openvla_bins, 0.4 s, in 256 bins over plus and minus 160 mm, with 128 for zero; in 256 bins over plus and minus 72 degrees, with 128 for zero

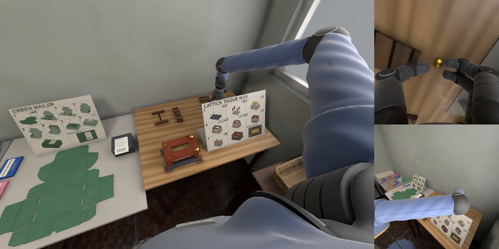R 218 -109 1080, 0 67 74, 57 61 -55, 28, tips 0 -26 158, 15 24 160, -15 25 160. Base. Head -19 48. Camera 1590, 0 -67 -75

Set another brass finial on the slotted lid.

127 140 141 129 128 127 46 128 128 128 128 128 128 128 128 128 128 128 128 128 128
